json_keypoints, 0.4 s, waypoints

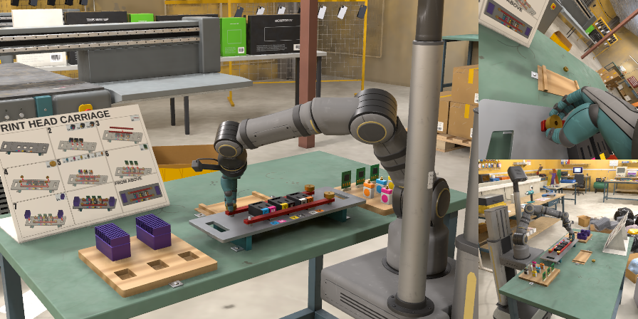R 399 279 894, 0 1 -100, 78 -63 0, 17, tips 9 24 104, 20 52 105, 5 56 106. Base. Camera -778 1049 1390, 80 -54 -26, -56 -83 -1
{"arm": {"points": [399.3, 278.6, 1014.5, 384.8, 290.9, 894.5, 413.8, 267.6, 894.4], "thumb": [9.5, 24.4, 104.0], "index": [20.1, 52.2, 105.0], "middle": [5.4, 56.2, 105.7]}, "base": [0.0, 0.0, 0.000]}

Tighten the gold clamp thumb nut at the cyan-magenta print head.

{"arm": {"points": [399.6, 276.5, 1014.9, 394.3, 287.0, 894.9, 404.0, 267.0, 894.8], "thumb": [17.9, 47.2, 96.0], "index": [18.5, 43.6, 102.0], "middle": [4.8, 43.3, 100.9]}, "base": [-0.1, -0.1, 0.000]}
